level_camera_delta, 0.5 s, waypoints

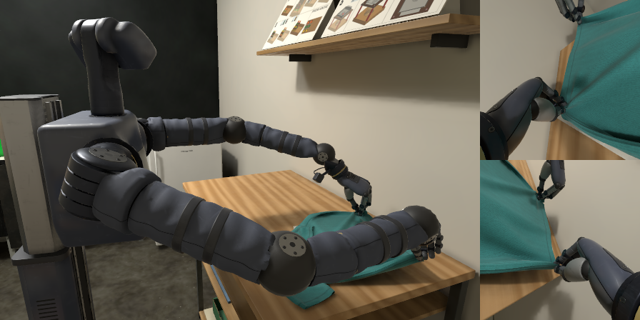R 443 429 680, 38 91 16, 35 -30 89, 0, tips 14 44 124, 21 54 127, 3 47 125, -12 47 121, -27 49 109. L 390 427 941, 22 96 19, -80 6 60, 0, tips 14 -43 124, 22 -53 126, 3 -43 123, -13 -47 122, -28 -49 109. Base. Camera 1300, 0 26 97, 100 1 0

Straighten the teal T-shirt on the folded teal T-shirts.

R500500500t506538478i498474488m503489494r500500500l500501500 L501482500t507461477i496527487m502505497r500500500l500500500 B500500500
